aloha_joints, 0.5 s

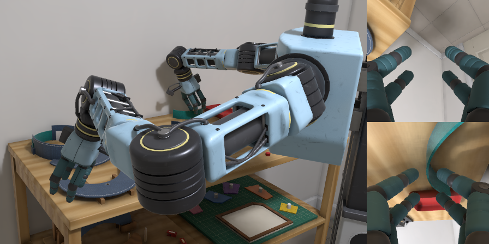R joints 63 49 -59 40 49 -97 32, 481 -582 849, -30 -31 -90, 72 -69 0, 21, tips 19 -19 131, 19 19 131, -19 19 131, -19 -19 131. L joints 63 67 -67 120 62 -80 -28, 492 271 922, 37 3 -93, -19 98 -4, 40, tips 19 28 131, 19 -28 131, -19 -28 131, -19 28 131. Torso joints 680. Base. Camera 20 945 1365, 30 -89 -34, -94 -34 5
[1.092, 1.175, -1.171, 2.086, 1.079, -1.397, -0.482, 0.36, 0.019, 0.028, 0.131, 0.019, -0.028, 0.131, -0.019, -0.028, 0.131, -0.019, 0.028, 0.131, 1.107, 0.847, -1.022, 0.702, 0.860, -1.694, 0.552, 0.19, 0.019, -0.019, 0.131, 0.019, 0.019, 0.131, -0.019, 0.019, 0.131, -0.019, -0.019, 0.131, 0.680, 0.000, 0.000, 0.000]

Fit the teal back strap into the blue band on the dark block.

[1.093, 1.174, -1.171, 2.086, 1.078, -1.398, -0.481, 0.36, 0.019, 0.028, 0.131, 0.019, -0.029, 0.131, -0.019, -0.028, 0.131, -0.019, 0.028, 0.131, 1.094, 0.833, -1.021, 0.679, 0.857, -1.669, 0.551, 0.19, 0.019, -0.019, 0.131, 0.019, 0.019, 0.131, -0.019, 0.019, 0.131, -0.019, -0.019, 0.131, 0.680, 0.000, 0.000, 0.000]
